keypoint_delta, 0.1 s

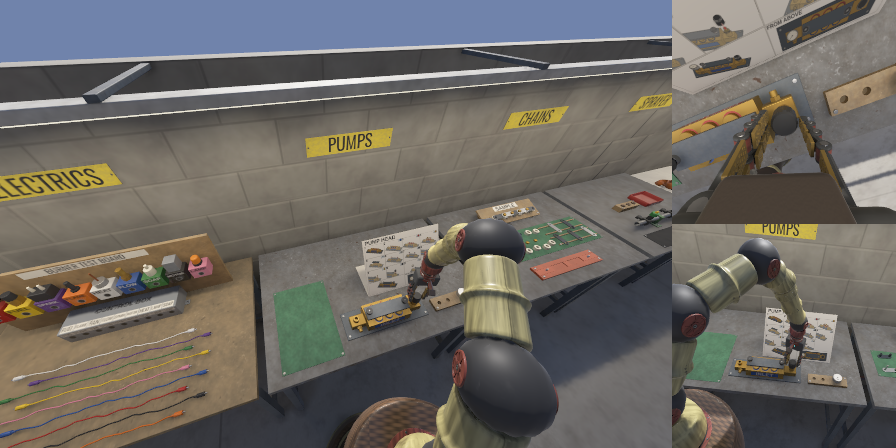R 373 950 517, 0 100 0, 100 0 -4, 48. Base. Camera 1058, 0 69 72, 100 0 0

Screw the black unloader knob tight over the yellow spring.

R499500500509499465493499535 B500500500
